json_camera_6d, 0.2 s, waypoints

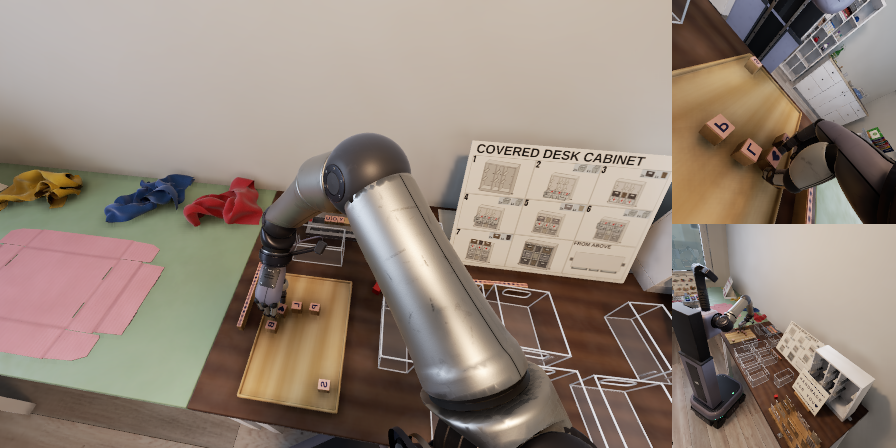R -125 184 613, -1 68 73, -26 71 -66, 12, tips 13 21 105, 13 55 106, 5 37 62, -8 34 55. Base. Head -20 49. Camera 612, 0 -66 -76
{"arm": {"position": [-0.125, 0.184, 0.613], "rotation": [0.965, 0.201, -0.168, -0.261, 0.706, -0.658], "gripper": 0.012, "thumb": [0.013, 0.021, 0.105], "index": [0.013, 0.055, 0.106], "middle": [0.005, 0.037, 0.062], "ring": [-0.008, 0.034, 0.055]}, "base": [0.000, 0.000, 0.000], "head": [-0.349, 0.856]}

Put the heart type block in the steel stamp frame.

{"arm": {"position": [-0.125, 0.184, 0.613], "rotation": [0.965, 0.201, -0.168, -0.261, 0.706, -0.658], "gripper": 0.000, "thumb": [0.012, 0.026, 0.105], "index": [0.013, 0.050, 0.106], "middle": [0.005, 0.037, 0.062], "ring": [-0.008, 0.034, 0.055]}, "base": [0.000, 0.000, 0.000], "head": [-0.346, 0.855]}
